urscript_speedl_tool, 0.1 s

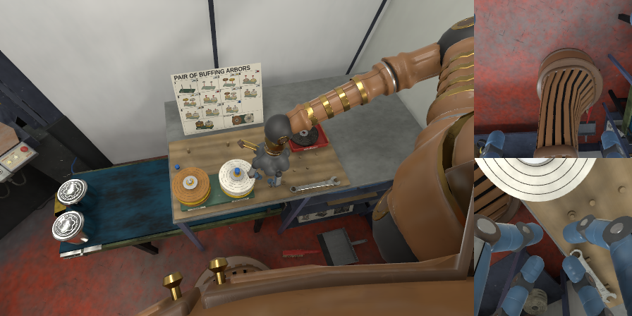R 114 795 385, -1 100 0, 92 0 38, 39, tips 0 -29 178, 29 0 178, 0 29 179, -29 0 179. L -617 630 -327, 0 100 0, -79 0 61, 195, tips 0 110 179, 110 0 179, 0 -110 179, -110 0 179. Base. Head -17 60. Camera 989, 0 87 50, 100 0 0

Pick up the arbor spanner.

speedl(in_tool([-0.084, 0.185, 0.110, 0.03, -0.02, -0.83]), a=5) # right
rq_move(205) # right
set_thumb([0.000, 0.000, 0.000]) # right
set_index([0.000, 0.000, 0.000]) # right
set_middle([0.000, 0.000, 0.000]) # right
set_ring([0.000, 0.000, 0.000]) # right
speedl(in_tool([0.000, 0.000, 0.000, 0.00, 0.00, 0.00]), a=5) # left
rq_move(0) # left
set_thumb([0.000, 0.000, 0.000]) # left
set_index([0.000, 0.000, 0.000]) # left
set_middle([0.000, 0.000, 0.000]) # left
set_ring([0.000, 0.000, 0.000]) # left
set_base([0.000, 0.000, 0.00])
set_head([0.00, 0.00])
